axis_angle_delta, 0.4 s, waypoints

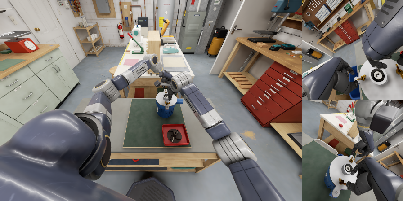R 568 189 227, 0 0 -100, 88 48 0, 11, tips 15 28 124, 15 65 125, 6 44 74, -10 40 66, -21 39 59. L 666 257 219, 0 0 -100, -75 66 0, 8, tips 15 -30 124, 15 -63 125, 6 -44 74, -10 -40 66, -22 -39 60. Base. Head 31 46. Camera 104 44 686, 59 36 -72, 52 -85 0

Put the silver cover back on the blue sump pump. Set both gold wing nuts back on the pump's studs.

right position: -0.8 -0.7 -0.7; rotation: -0.03 0.04 -1.00 7.3; gripper: 0.0; thumb: 0.0 0.7 -0.2; index: 0.1 -0.7 -0.2; middle: 0.0 0.0 -0.2; ring: 0.0 0.0 -0.2; little: 0.0 0.0 -0.1
left position: 0.0 0.0 0.0; rotation: -0.20 -0.67 0.72 0.1; gripper: 0.9; thumb: 0.0 0.1 0.0; index: 0.0 -0.1 0.0; middle: 0.0 0.0 0.0; ring: 0.0 0.0 0.0; little: 0.0 0.0 0.0
base: 0.0 0.0 0.0
